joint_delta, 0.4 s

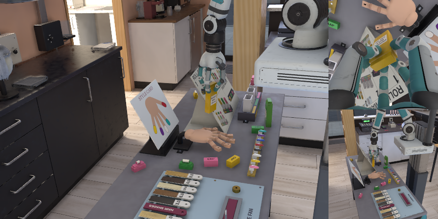R joints 12 21 141 2 14 0, 395 -69 238, 6 0 -100, 97 -25 6, 20, tips 0 -19 147, 32 -10 146, 9 15 146, -9 15 146, -30 -10 146. Torso joints 901. Base. Camera -51 1180 725, 43 -81 -40, -89 -45 -6

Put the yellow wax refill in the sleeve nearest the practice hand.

R690489516467450233485t500517491i476507489m492478487r507481489l523506489 B500500500
